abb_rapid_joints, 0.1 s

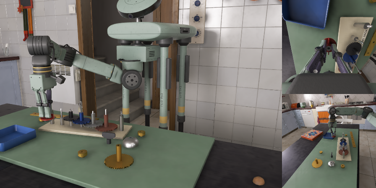R joints 45 111 -82 87 -69 99 -66, 758 15 116, -1 0 -100, -93 -36 1, 15. Torso joints 497. Base. Camera 1258 811 395, -79 -57 -24, -58 81 0
MoveAbsJ [45.1,110.6,-81.9,87.2,-69.1,98.9,-65.9], vmax, fine, tool0;
g_MoveTo 14.7;
Set_torso [496.9];
Set_base [0.0,0.0,0.0];

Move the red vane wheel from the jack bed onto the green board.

MoveAbsJ [38.4,108.2,-85.9,79.8,-72.6,97.0,-67.9], vmax, fine, tool0;
g_MoveTo 0.4;
Set_base [-0.1,0.1,0.0];
